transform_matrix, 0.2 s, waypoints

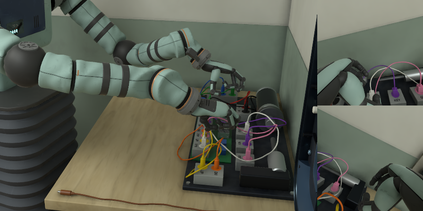R 695 -54 1003, 16 41 -90, 96 14 24, 11, tips 15 23 90, 14 56 91, 5 36 62. L 647 166 1005, 41 -38 -83, -80 -58 -13, 29, tips 13 -11 91, 13 -68 91, 5 -36 62. Base. Camera 943 -992 1484, -37 84 -40, 91 41 1
right matrix: -0.227 0.960 0.163 0.695 0.902 0.144 0.408 -0.054 0.368 0.240 -0.898 1.003; gripper: 0.011; thumb: 0.015 0.023 0.090; index: 0.014 0.056 0.091; middle: 0.005 0.036 0.062
left matrix: 0.435 -0.804 0.406 0.647 -0.718 -0.582 -0.381 0.166 0.543 -0.126 -0.830 1.005; gripper: 0.029; thumb: 0.013 -0.011 0.091; index: 0.013 -0.068 0.091; middle: 0.005 -0.036 0.062
base: 0.000 0.000 0.000

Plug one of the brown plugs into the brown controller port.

right matrix: -0.169 0.973 0.157 0.691 0.920 0.099 0.379 -0.054 0.353 0.209 -0.912 1.002; gripper: 0.014; thumb: 0.014 0.020 0.090; index: 0.013 0.059 0.091
left matrix: 0.435 -0.804 0.406 0.647 -0.719 -0.582 -0.381 0.166 0.543 -0.126 -0.830 1.005; thumb: 0.013 -0.010 0.091; middle: 0.005 -0.037 0.062
